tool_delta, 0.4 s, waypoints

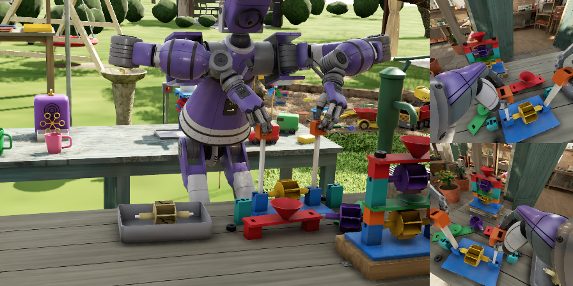R 152 403 1717, 39 91 14, 36 -1 -93, 25, tips 15 28 124, 24 67 125, 6 67 125, -10 42 56. L 326 402 1784, -40 90 -16, -37 1 93, 25, tips 15 -27 124, 24 -66 125, 6 -67 125, -10 -43 55. Base. Camera 665, 1 25 97, 100 -4 0

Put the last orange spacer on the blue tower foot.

R495500510500500500485t502521494i499489497m500489496r500500500 L496500510500500500485t502480494i499510498m501509497r500500500 B500500500
